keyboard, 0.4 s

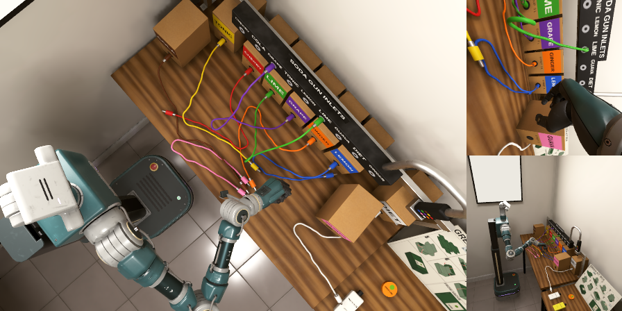R 180 1195 -30, 65 72 -25, 47 -13 87, 12, tips 15 27 124, 15 66 125, 7 43 75, -10 40 66, -22 39 60. Base. Camera 1338, 1 100 9, 100 -1 0

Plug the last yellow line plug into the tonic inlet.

> a35 f69 w41 i2 e7 l1
